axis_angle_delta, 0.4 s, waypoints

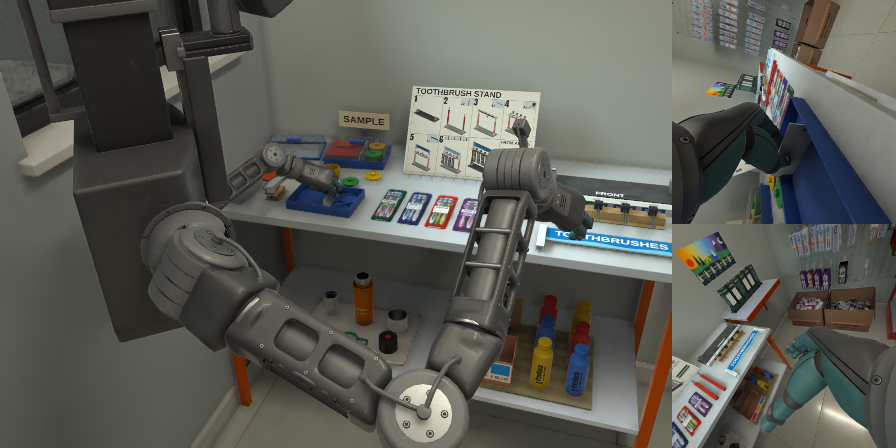R 607 -185 342, 18 74 -65, 86 -44 -27, 96, tips 15 -12 123, 21 106 124, 4 106 125, -13 107 122. L 492 586 34, 52 41 -75, -72 69 -12, 0, tips 13 -40 124, 19 -51 125, 7 -51 125, -10 -43 56. Base. Camera 7 -939 871, 26 82 -51, 94 -34 -6

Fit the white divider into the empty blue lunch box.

right position: -0.1 0.0 0.0; rotation: -0.89 0.43 0.17 0.1
left position: 0.1 0.0 0.6; rotation: -0.47 0.88 -0.03 0.7; thumb: 0.9 -3.0 -1.5; index: 0.1 1.5 -0.6; middle: -0.3 1.6 -1.0; ring: 0.0 0.0 0.0
